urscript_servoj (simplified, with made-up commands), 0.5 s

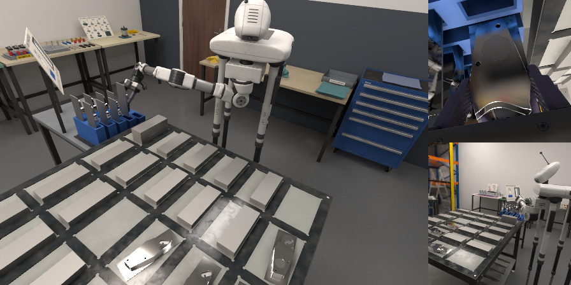R joints 66 107 112 59 108 93 72, 359 -700 144, 69 -19 -70, 25 97 -1, 68. Torso joints 676. Base. Camera 1493 233 820, -78 -23 -58, -32 94 6
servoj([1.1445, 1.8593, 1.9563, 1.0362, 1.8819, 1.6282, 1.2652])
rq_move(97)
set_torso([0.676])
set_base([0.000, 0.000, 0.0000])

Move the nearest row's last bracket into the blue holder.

servoj([1.1419, 1.8367, 1.9692, 1.0632, 1.8996, 1.6124, 1.2301])
rq_move(120)
